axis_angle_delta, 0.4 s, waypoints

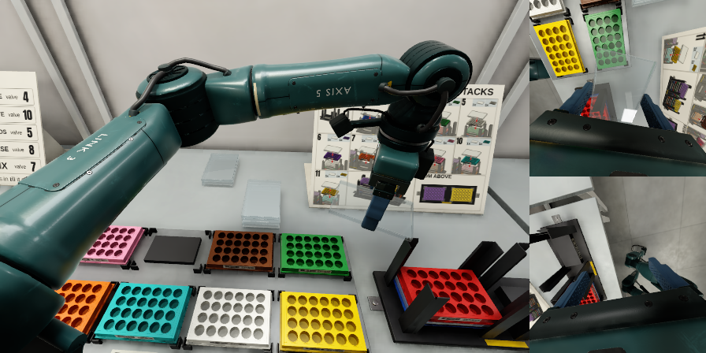R 287 -364 172, 0 1 -100, -95 -31 0, 104. L 452 -37 149, 0 3 -100, 100 -9 -1, 85. Base. Head 21 39. Camera 110 30 443, 73 27 -62, 35 -94 0

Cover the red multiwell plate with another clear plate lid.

right position: 0.0 0.0 0.0
left position: -5.6 -13.9 0.1; rotation: -0.02 -0.05 1.00 22.7; gripper: 7.6
base: 0.0 0.0 0.0
